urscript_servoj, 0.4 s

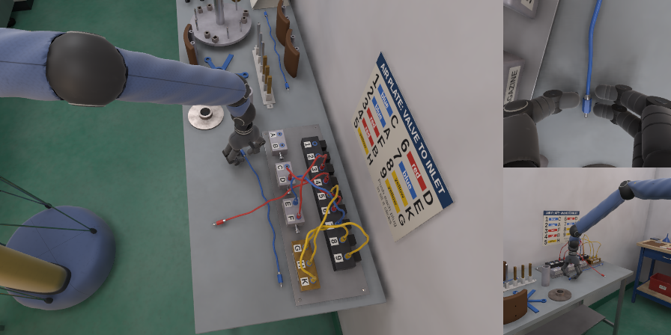R joints 18 91 -68 71 -41 17 -50, 336 -1011 10, 1 1 -100, -60 80 0, 19, tips 0 -22 158, 15 20 160, -15 20 160. Torso joints 901. Base. Camera -252 -1130 1041, 46 7 -88, 13 -99 -1
servoj([0.3066, 1.5946, -1.1847, 1.2311, -0.7137, 0.2908, -0.8687])
rq_move(223)
set_thumb([0.000, -0.022, 0.158])
set_index([0.015, 0.020, 0.160])
set_middle([-0.015, 0.020, 0.160])
set_torso([0.901])
set_base([0.000, 0.000, 0.0000])

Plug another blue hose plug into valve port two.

servoj([0.3003, 1.5768, -1.1869, 1.2160, -0.7030, 0.2849, -0.8704])
rq_move(222)
set_thumb([0.000, -0.022, 0.159])
set_index([0.015, 0.021, 0.160])
set_base([0.000, 0.000, -0.0004])
